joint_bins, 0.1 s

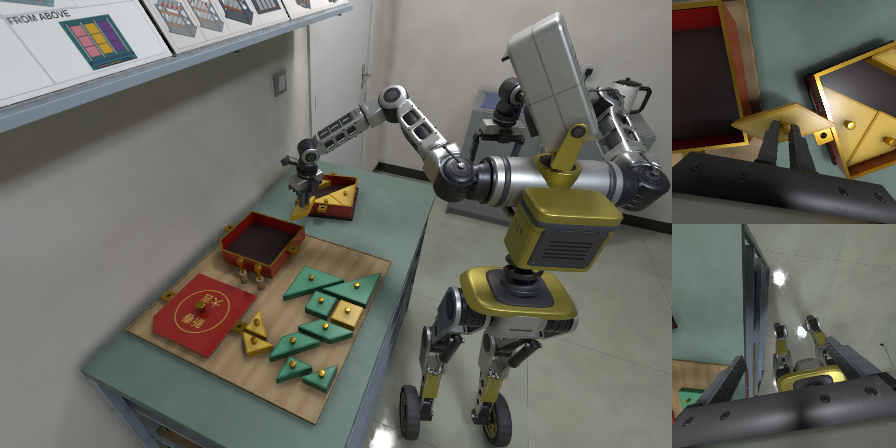R joints 110 5 -77 106 -67 98 -75, 274 52 1153, 0 0 -100, 0 -100 0, 110. L joints 113 25 112 90 75 55 -60, 268 640 964, 10 12 -99, 77 -64 0, 15. Torso joints 458. Base. Camera -727 479 1664, 78 4 -62, 6 -100 2

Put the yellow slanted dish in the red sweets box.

128 128 128 128 128 128 128 255 121 126 130 112 124 134 148 0 128 128 128 128
